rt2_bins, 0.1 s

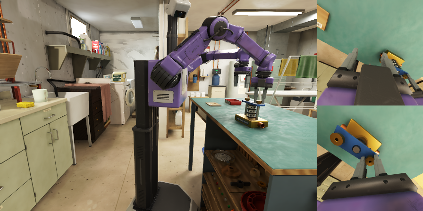R 527 0 146, 0 1 -100, 95 -31 0, 25. L 478 265 201, 0 -1 -100, 69 -72 0, 71. Base. Camera 260 -958 307, -28 93 -22, 96 29 0

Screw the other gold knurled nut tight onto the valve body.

0 128 128 128 128 129 137 154 128 128 128 128 128 128 63 128 128 128
